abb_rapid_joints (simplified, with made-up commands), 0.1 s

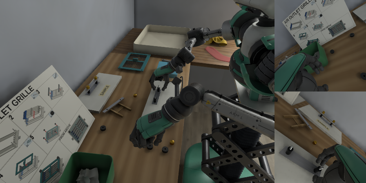R joints 71 31 -82 122 27 -93 84, 443 -7 53, 4 0 -100, 100 0 4, 30, tips 15 24 124, 24 69 126, 7 70 126, -10 40 66, -21 39 60. L joints 118 111 -104 128 66 -67 37, 406 446 151, 0 0 -100, -96 -27 1, 34, tips 15 -22 124, 23 -72 125, 6 -71 126, -10 -40 66, -22 -39 60. Torso joints 223. Camera 334 862 638, 21 -79 -57, -97 -25 0
T_ROB_R: MoveAbsJ [70.6,31.1,-81.8,121.5,26.9,-93.5,83.9], v10, fine, tool0;
T_ROB_R: g_MoveTo 30.0;
T_ROB_R: Set_thumb [14.5,24.4,124.4];
T_ROB_R: Set_index [24.0,69.1,125.7];
T_ROB_R: Set_middle [6.7,69.6,125.6];
T_ROB_R: Set_ring [-9.6,40.2,65.8];
T_ROB_R: Set_little [-21.1,39.1,59.6];
T_ROB_L: MoveAbsJ [118.1,110.7,-104.5,127.8,66.1,-66.7,36.5], v10, fine, tool0;
T_ROB_L: g_MoveTo 34.0;
T_ROB_L: Set_thumb [14.6,-22.4,124.4];
T_ROB_L: Set_index [23.4,-71.5,125.2];
T_ROB_L: Set_middle [5.9,-71.2,125.5];
T_ROB_L: Set_ring [-9.6,-40.0,65.9];
T_ROB_L: Set_little [-21.5,-39.0,59.6];
Set_torso [223.5];

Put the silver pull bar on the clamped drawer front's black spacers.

T_ROB_R: MoveAbsJ [72.0,31.1,-81.6,122.0,28.4,-94.1,84.1], v60, fine, tool0;
T_ROB_R: g_MoveTo 32.8;
T_ROB_R: Set_thumb [14.5,22.4,124.4];
T_ROB_R: Set_index [24.0,71.1,125.7];
T_ROB_R: Set_middle [6.7,71.6,125.6];
T_ROB_R: Set_ring [-9.6,40.1,65.7];
T_ROB_R: Set_little [-20.9,39.1,59.7];
T_ROB_L: MoveAbsJ [118.1,110.7,-104.6,127.8,66.1,-66.6,36.5], v10, fine, tool0;
T_ROB_L: g_MoveTo 34.2;
T_ROB_L: Set_thumb [14.8,-22.7,124.4];
T_ROB_L: Set_index [24.2,-71.1,125.2];
T_ROB_L: Set_middle [5.8,-71.3,125.5];
T_ROB_L: Set_ring [-9.6,-40.0,66.0];
T_ROB_L: Set_little [-21.6,-39.1,59.3];
